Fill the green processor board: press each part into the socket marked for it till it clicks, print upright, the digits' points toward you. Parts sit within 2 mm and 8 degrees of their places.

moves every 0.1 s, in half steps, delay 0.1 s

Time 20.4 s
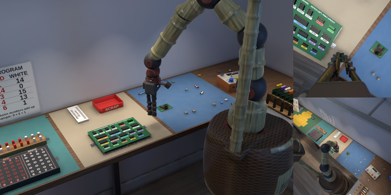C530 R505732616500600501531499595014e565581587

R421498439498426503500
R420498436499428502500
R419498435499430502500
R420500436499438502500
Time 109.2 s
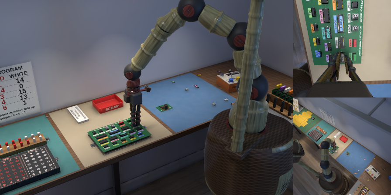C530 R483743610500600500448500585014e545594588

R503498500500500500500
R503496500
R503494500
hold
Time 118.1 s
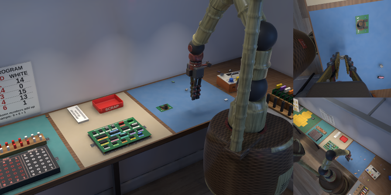C530 R560728651501600501455500589018e592575597

R375498441498498503500
R377498443499496504500
R375498441
R374498440498496503500
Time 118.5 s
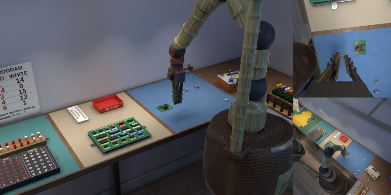C530 R535728640501600501453499588018e581576594

R373498442
R376500444
R376500444499498502500
R374498443499496502500
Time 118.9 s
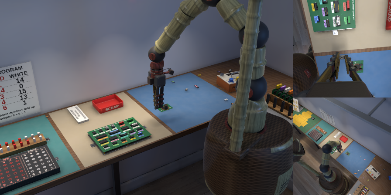C530 R510729628501600501452500588018e569580592

R375498441
R376498444499496504500
R376498444
R374498443
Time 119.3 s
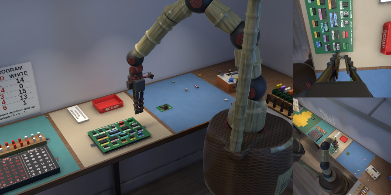C530 R484729617501600501449500586018e555585588

R374498443499498502500
R378500444
R385504449499498502500
R395508452
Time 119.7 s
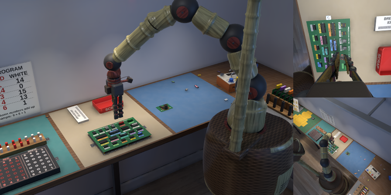C530 R459729606502600501449500586018e540593584

R414520460499498504500
R434530470
R463536483
R483532492
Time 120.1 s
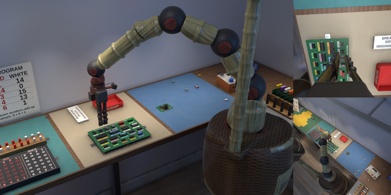C530 R442734599501600500448500585018e528603581

R497522498
R503514500
hold
hold
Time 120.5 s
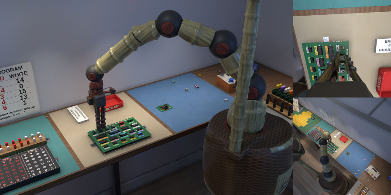C530 R441738598500600500448500585018e525607581

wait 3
R504496501
R506496502
hold
hold
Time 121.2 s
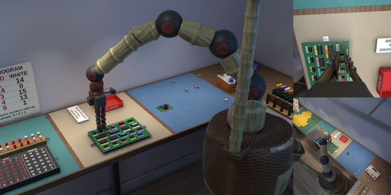C530 R441739599500600500448500585018e525607581

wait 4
R503502502
R503510502
R503512500
R503508500
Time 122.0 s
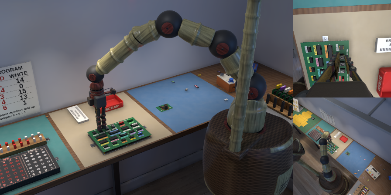C530 R441740599500600500448500585018e525608582

R503504500500500500500
R503506500
R502508501
R503514500
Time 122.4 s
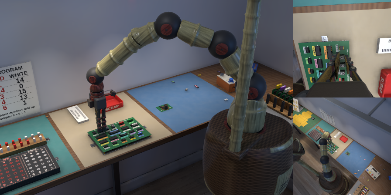C530 R441742599500600500448500585018e524609582

R503520500
R503528500
R503534500
R504538501
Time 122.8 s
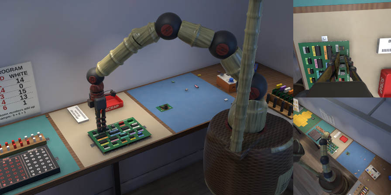C530 R441742599500600500448500585018e523610582

R502526501
R502514501
R504504501
R504496501
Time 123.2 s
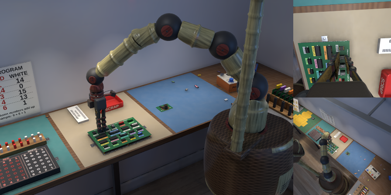C530 R441742599501600500448500585018e523611582

R504492501
hold
R502490501
hold
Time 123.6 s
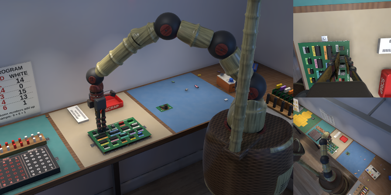C530 R441742599501600500448500585018e524610582

hold
R502494501
R502496501500500500510
R502496501500500500509
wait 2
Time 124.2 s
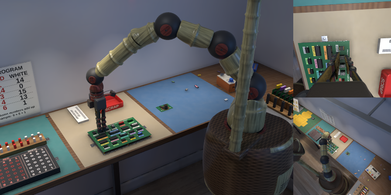C530 R441742599501600500448500585018e524610582

hold
hold
R506492499
R509466505
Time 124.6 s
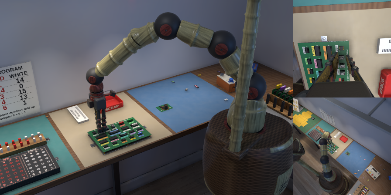C530 R441742599501600500448500585027e524610582

R517436514500504500504
R541426538499510502500
R571440565500516500500
R594466588500520500500
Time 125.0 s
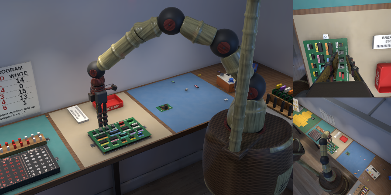C530 R444733602500600500450500587027e529603583

R599482594500522500500
R599494594501522498500
R597496590501524498500
R595498589501526498500
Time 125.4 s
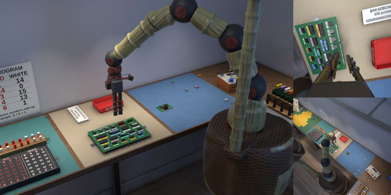C530 R463729620499600500463500593031e541594590

R597496590501526498500
R600496593501528498500
R600496596501528498500
R599498594501530498500
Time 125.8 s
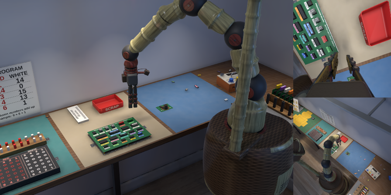C530 R482729638500600500481500598031e551590598

R597498593501528498500
R597498590501528498500
R597496590501528498500
R597498590501530498500
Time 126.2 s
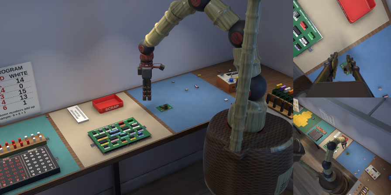C530 R502729656499600500500500600031e561588606

R596496592501530498500
R597498593501528498500
R599496594501526498500
R599496594501526498500
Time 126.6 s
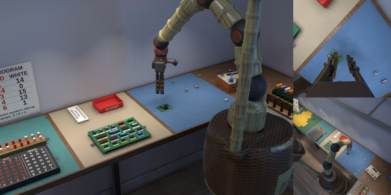C530 R521729674500600499521501598031e570588614

R597496593501526498500
R597500593501524498500
R597502593501522498500
R594510588501520498500
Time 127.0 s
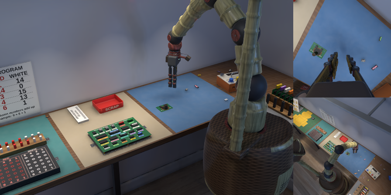C530 R541729692499600499538501593031e578590624

R583518579504516498500
R564532561504512498500
R545540543
R525542523501502498500
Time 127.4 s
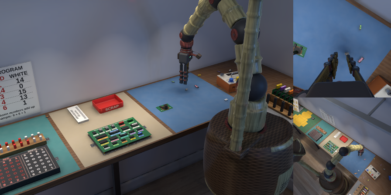C530 R557733708499600500548501588031e585595633

R510536510
R502522501
R500514497
hold
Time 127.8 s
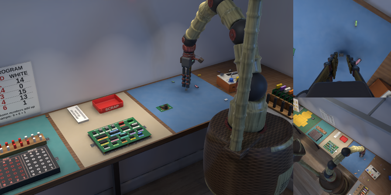C530 R561741712500600499549500587031e585600638

hold
hold
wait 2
R498496496
R497496495
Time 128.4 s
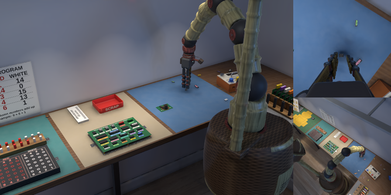C530 R561742712500600500549500587031e585600639

hold
hold
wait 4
R501508496500504500500
R499518494
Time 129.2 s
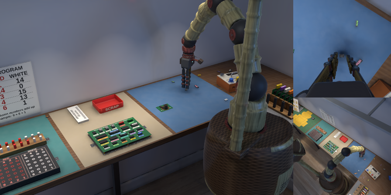C530 R560742711500600500549500587031e585600639

R499522494500504500500
R500518497
R502512497
R501506496
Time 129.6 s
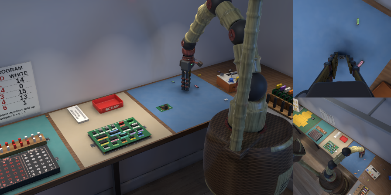C530 R560746711500600500551500586031e584602640

R500500497
R500498497
hold
R501496498500500500469
